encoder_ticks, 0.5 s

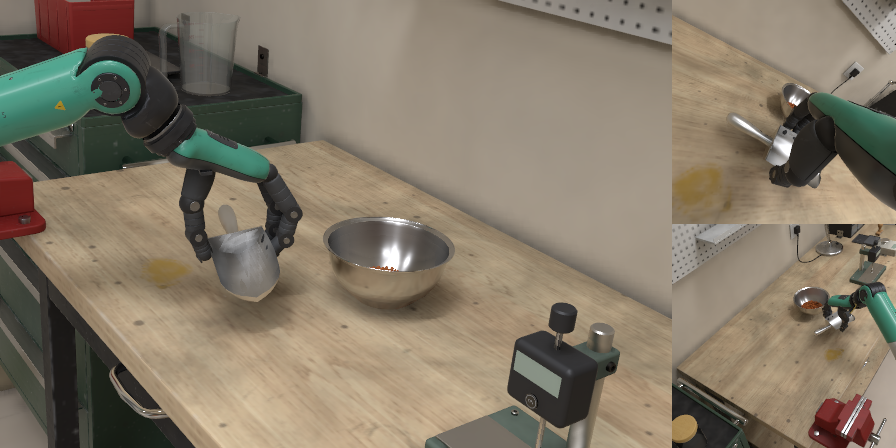R joints -10 35 76 11 -70 -16, 826 190 77, 10 5 -99, 90 43 11, 64, tips 22 14 153, 30 98 155, 6 99 154. Camera 1091 -848 561, -13 91 -39, 98 17 7
1938,2450,2914,2179,1254,1871,64,22,14,153,30,98,155,6,99,154

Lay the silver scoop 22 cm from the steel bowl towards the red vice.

1850,2463,2891,2158,1270,1899,49,22,26,152,30,89,154,6,94,154
